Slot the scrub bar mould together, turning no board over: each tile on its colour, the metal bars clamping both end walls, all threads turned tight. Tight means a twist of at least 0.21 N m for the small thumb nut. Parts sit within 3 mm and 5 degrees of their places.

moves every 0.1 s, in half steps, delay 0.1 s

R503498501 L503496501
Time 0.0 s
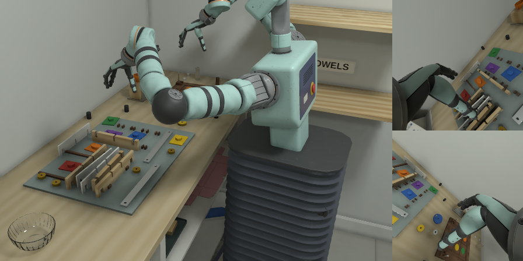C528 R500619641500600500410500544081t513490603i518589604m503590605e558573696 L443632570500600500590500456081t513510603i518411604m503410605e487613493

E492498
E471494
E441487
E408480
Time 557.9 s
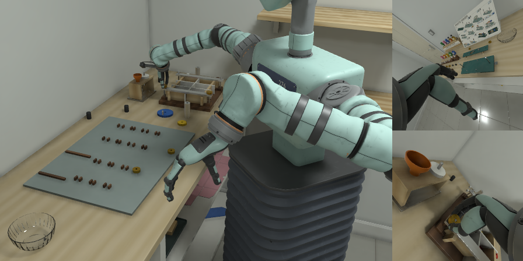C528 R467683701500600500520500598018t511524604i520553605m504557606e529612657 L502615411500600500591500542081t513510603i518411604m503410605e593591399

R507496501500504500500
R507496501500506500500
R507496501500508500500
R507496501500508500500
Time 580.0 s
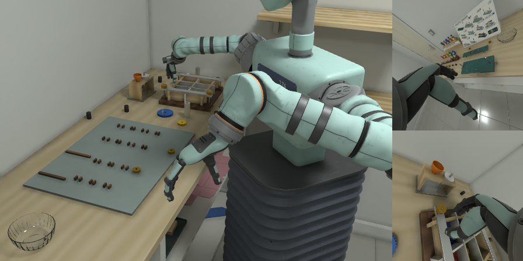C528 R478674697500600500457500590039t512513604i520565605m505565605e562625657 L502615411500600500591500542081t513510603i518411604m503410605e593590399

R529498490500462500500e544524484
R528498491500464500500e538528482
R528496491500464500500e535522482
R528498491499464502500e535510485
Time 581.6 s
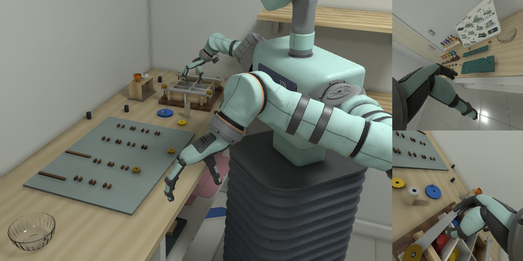C528 R502674689500600500400500498039t512513604i520565605m505565605e582634647 L503615411500600500591500542081t513510603i518411604m503410605e593590399

R528498491500464500500
R528498491500464500500
R526496490498462499500
R526496490498462499500
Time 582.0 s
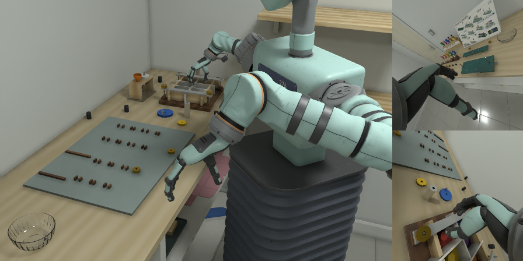C528 R508674688500600500404500471039t512513604i520565605m505565605e582632648 L503615411500600500591500542081t513510603i518411604m503410605e593590399

R528498491500464500500e492508501
R528498491500464500500e488516498
R526498490498464499500e490504502
R526498490500466497500
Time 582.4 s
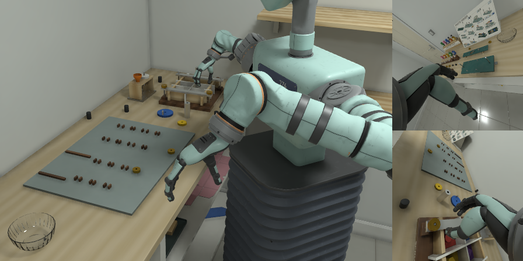C528 R514674686499600500417499445039t512513604i520565605m505565605e580634648 L503615411500600500591500542081t513510603i518411604m503410605e593590399

R525498492501468498500
R519498495500474500500
R512500494500482500500
R505500497
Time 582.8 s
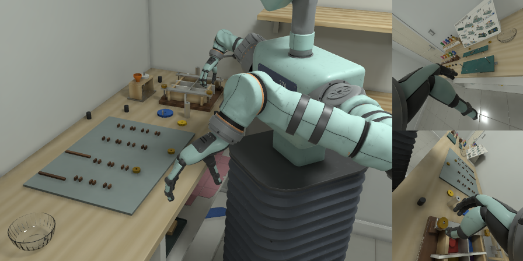C528 R518674684499600500430500429039t512513604i520565605m505565605e580632649 L503615411500600500591500542081t513510603i518411604m503410605e593590399

hold
hold
hold
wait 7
R500512500t501501500i500499500m500498500
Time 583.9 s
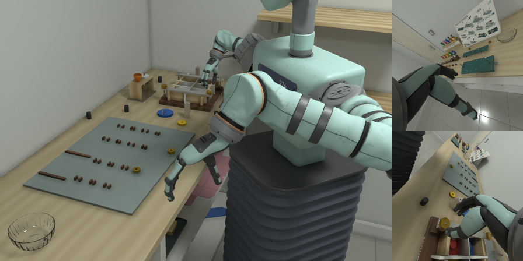C528 R519674684500600500432500426039t512513604i520565605m505565605e580632649 L503615411500600500591500542081t513510603i518411604m503410605e593590399

R497526500t501507500i499496500m500497500
R500528500t501502500i500497500m500499500
R500524500t500505500i499497500m500498500
R500520500t501514497i499492498m500493498
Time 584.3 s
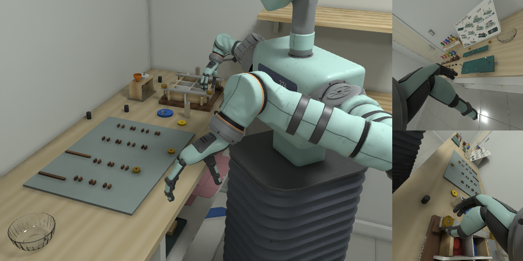C528 R519680684500600500432500426033t513517604i520562605m505563605e578636648 L503615411500600500591500542081t513510603i518411604m503410605e593590399

R501516498t500501500i500498500m500499500
Rt501509498i500495499m500495499
R498500499t500495501i501504501m500502501
R498498499t500495501
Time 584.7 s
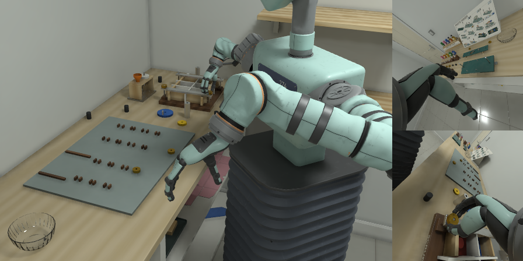C528 R519683684500600500432500426024t513522603i520558605m505559604e578637648 L503615411500600500591500542081t513510603i518411604m503410605e593590399

Rt500493501
R501498498498496499500t500498501i500501500
R501496498500482500500
R502496501500466500500t500502500i500499500
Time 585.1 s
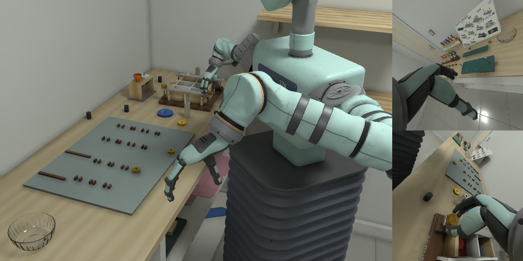C528 R519683684500600500435500424032t513516605i520561605m505561605e577636649 L503615410500600500591500542081t513510603i518411604m503410605e593590399

R500496500500446500500
R500498500500430500500
R500498500500430500500
R498496499501438498500
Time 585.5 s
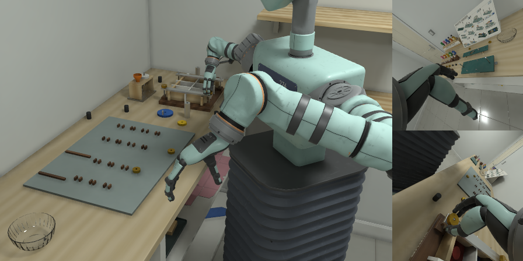C528 R519683684500600500473499404030t513518605i520560605m505561605e567631654 L503615411500600500591500542081t513510603i518411604m503410605e593590399

R500494500501462498500
R503496500
hold
R501496498
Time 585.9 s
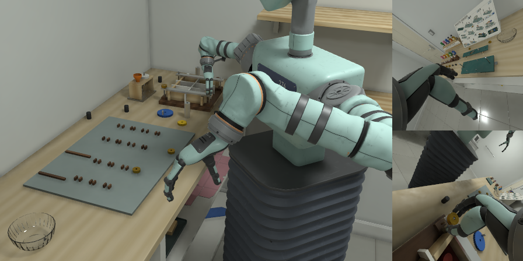C528 R519683684500600500496500400030t513518605i520560605m505561605e564630655 L502615411500600500591500542081t513510603i518411604m503410605e593590399

Rt500503500i500497500m500498501
R501498498500502500500t500505500i500495500m500496501
R501498498500506500500i500495500m500495500
R501496498500520500500t500502500i500498500m500497500
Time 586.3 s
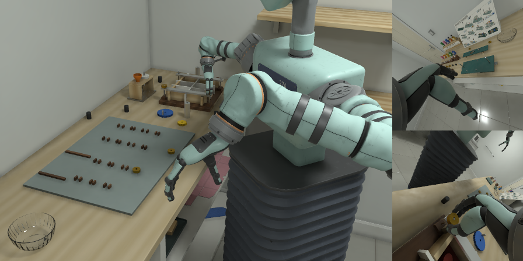C528 R519683684500600500495500400026t513520605i520558605m505559606e564630655 L503615411500600500591500542081t513510603i518411604m503410605e593590399

R501496498500538500500t500509498i499496499m500496498e523518488
R503498500500566500500t502520493i498490497m500492496
R501498498502592501500t504527489i498487495m499489495
R503496497502604501500t505525490i498488496m499491496
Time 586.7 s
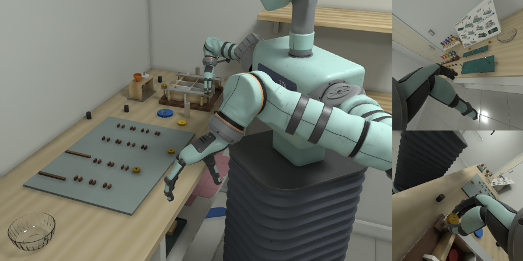C528 R519683684501600500457500410019t511524604i520556605m505555604e574635650 L502615411500600500591500542081t513510603i518411604m503410605e593590399

R503496497499606502500i498487496m500490497
R501496498499608502500t506524491e569540440
R500496497502608501500t506523492m500491497
R500496497502608501500t506520493i498489497m499492497e555534436
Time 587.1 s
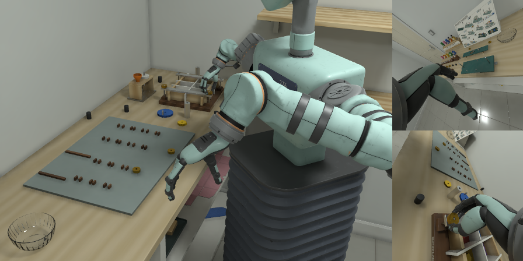C528 R519683685501600500405501470018t510524604i520555605m506554604e589642638 L503615411500600500591500542081t513510603i518411604m503410605e593590399

R500496497502604501500t506518494i498491497m499493497
R498496496502594501500t506515496i499492498m500495498e528524453
R497496497500578503500t506513496i499493498m500496498
R497496497500546503500t506513497m500496499
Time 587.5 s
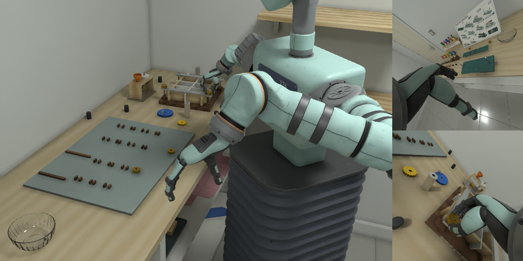C528 R519683684500600500409500542019t511523604i520556605m505554605e595648628 L503615411500600500591500542081t513510603i518411604m503410605e593590399

R497496497500516500500t506512497i499494499m500497499
Rt506514496i499493498m500496498
Rt506515496
R497496497500498500500t505512497i499494498m500497499
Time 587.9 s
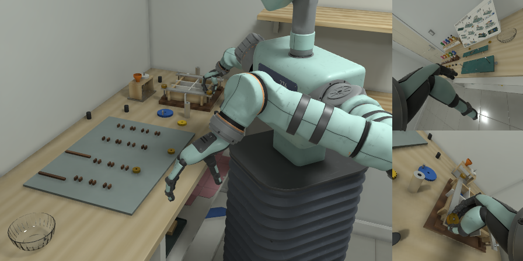C528 R519683684500600500416500554020t511523604i520555605m505554604e595648628 L503615411500600500591500542081t513510603i518411604m503410605e593590399

R497496497500484500500t502504499i499498500m500499500
R498496499500464500500t500499500i500501500m500501500
R498498499500442500500t500499500i500501500m500502500e492484522
R498498499500424500500t499498500i500502500m500502500
